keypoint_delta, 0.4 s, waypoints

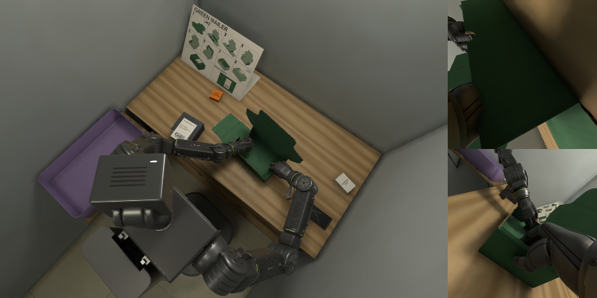R 238 1149 273, -17 97 20, -63 -26 73, 11, tips 12 27 104, 21 50 105, 6 51 104, -8 35 49, -18 34 45. L 125 1168 440, 30 47 83, -93 -4 36, 0, tips 10 -32 103, 15 -42 104, 5 -42 105, -8 -36 47, -18 -35 43. Base. Camera 1223, 1 95 32, 100 -1 0

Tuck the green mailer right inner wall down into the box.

R506499495481494520495497504t505532484i496484493m498486492r500501499l500500499 L500510502500490504500489505t506472485i502513494m499513492r499500500l501501501 B501500500
